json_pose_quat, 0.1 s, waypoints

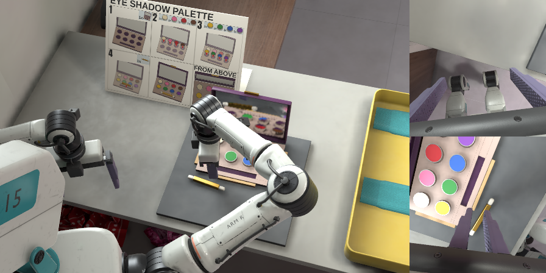R 399 -385 70, 0 -1 -100, -98 20 0, 22. L 367 -66 137, 0 0 -100, 0 -100 0, 128. Base. Camera -409 -333 1404, 57 -3 -82, -14 -99 -7
{"right": {"position": [0.399, -0.385, 0.070], "rotation": [0.003, 0.631, -0.776, 0.002], "gripper": 0.022}, "left": {"position": [0.367, -0.066, 0.137], "rotation": [0.000, -1.000, 0.000, 0.000], "gripper": 0.128}, "base": [0.000, 0.000, 0.000]}

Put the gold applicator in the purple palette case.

{"right": {"position": [0.397, -0.354, 0.055], "rotation": [0.000, 0.484, -0.875, 0.001]}}
